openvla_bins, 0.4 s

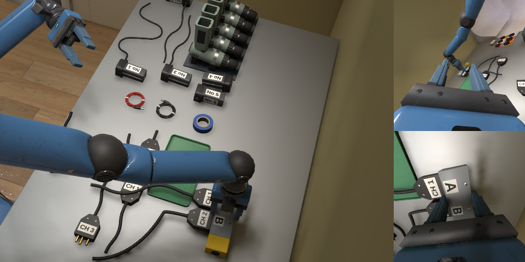R 77 214 1378, -9 58 81, 97 25 -7, 56. L -292 -198 1322, 54 71 -46, -61 70 36, 50. Camera 1273, 8 -59 -80

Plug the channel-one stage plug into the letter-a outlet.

127 131 133 128 128 128 124 128 128 128 128 128 128 137
